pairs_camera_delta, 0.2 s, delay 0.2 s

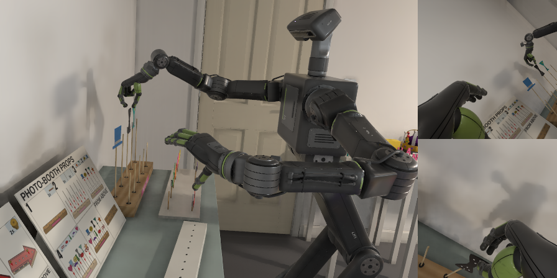R -323 -141 1481, -12 97 22, -99 -13 1, 18, tips 15 30 124, 24 63 125, 6 63 125, -10 41 64, -22 40 58. L -52 55 849, -62 42 66, 39 90 -21, 96, tips 15 12 123, 21 -106 124, 4 -106 125, -13 -107 122, -28 -104 102. Base. Camera 1371, 8 -97 -24

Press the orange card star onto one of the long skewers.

R: position x=+42 y=+2 z=-1 rotation rx=+0.1 ry=-0.4 rz=-0.2 grip=+1 thumb thumb_x=+0 thumb_y=+0 thumb_z=+0 index index_x=+0 index_y=+1 index_z=+0 middle middle_x=+0 middle_y=+1 middle_z=+0 ring ring_x=+0 ring_y=-1 ring_z=+2 little little_x=+1 little_y=+0 little_z=+2 | L: position x=+0 y=+0 z=+0 rotation rx=-0.1 ry=+0.0 rz=+0.0 | base forward=+0 left=+0 turn_left=+0.0
